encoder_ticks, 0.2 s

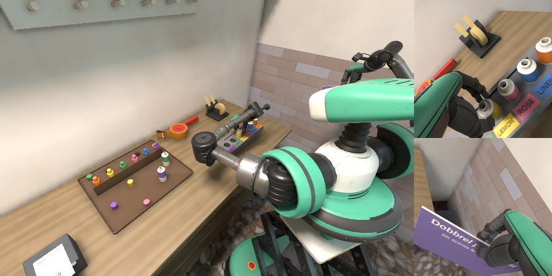R joints 130 87 -73 117 -95 106 -136, 395 -394 342, 0 0 -100, 94 -33 0, 0, tips 14 39 124, 24 52 126, 6 53 126, -10 43 56, -22 42 51. L joints 89 34 -81 106 46 -88 83, 558 62 83, 2 -4 -100, -98 -22 -1, 34, tips 15 -21 125, 24 -70 126, 6 -70 125, -10 -42 57, -22 -42 51. Torso joints 212. Base. Camera -177 538 717, 72 -27 -63, -34 -94 2
3526,3039,1215,3381,964,3258,499,0,14,39,124,24,52,126,6,53,126,-10,43,56,-22,42,51,3065,2435,1130,3249,2571,1043,2988,34,15,-21,125,24,-70,126,6,-70,125,-10,-42,57,-22,-42,51,212,0,0,2048

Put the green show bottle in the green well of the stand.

3526,3038,1216,3382,964,3259,500,0,17,58,116,21,42,122,5,44,121,-10,43,56,-21,42,51,3089,2453,1160,3270,2604,1012,2972,49,15,-15,125,24,-79,126,6,-79,125,-10,-42,61,-22,-40,56,212,0,0,2048
